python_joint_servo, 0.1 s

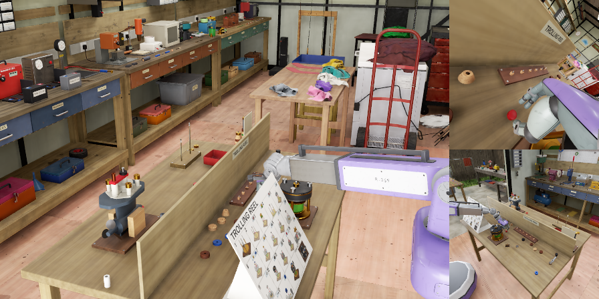R joints 28 76 169 -26 -47 45, 678 -382 47, 0 0 -100, 50 -86 0, 32, tips 15 24 122, 24 71 123, 7 71 123, -8 31 78, -18 32 70. Torso joints 701. Base. Camera 216 1226 907, 33 -87 -36, -93 -36 0
arm.servo_j([0.484, 1.334, 0.169, -0.447, -0.821, 0.780])
arm.gripper.move(0.032)
arm.move_thumb(0.015, 0.024, 0.122)
arm.move_index(0.024, 0.071, 0.123)
arm.move_middle(0.007, 0.071, 0.123)
arm.move_ring(-0.008, 0.031, 0.078)
arm.move_little(-0.018, 0.032, 0.070)
torso.move(0.701)
base.move(0.000, 0.000, 0.000)

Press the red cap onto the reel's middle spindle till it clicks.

arm.servo_j([0.481, 1.305, 0.176, -0.462, -0.795, 0.803])
arm.move_ring(-0.009, 0.031, 0.077)
arm.move_little(-0.018, 0.033, 0.071)
